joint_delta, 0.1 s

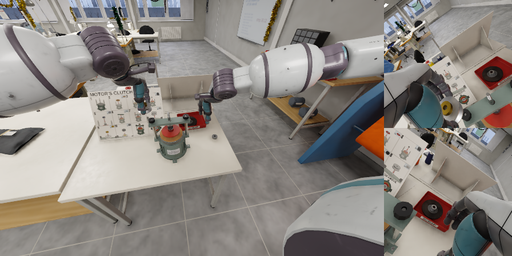R joints -27 111 43 125 54 -62 83, 662 -358 207, 0 1 -100, 96 -28 0, 58, tips 21 19 153, 34 97 154, 9 98 155. L joints 124 28 -88 109 63 -76 66, 720 -79 326, 0 -1 -100, -95 31 -1, 49, tips 21 -23 153, 34 -92 154, 9 -92 154. Torso joints 430. Camera 212 -39 629, 65 -35 -68, -47 -88 0

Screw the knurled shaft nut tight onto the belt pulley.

R475459473479459564452501t500500500i500500500m500500500 L496452493486485491534485t502476495i499512498m500512497 T503
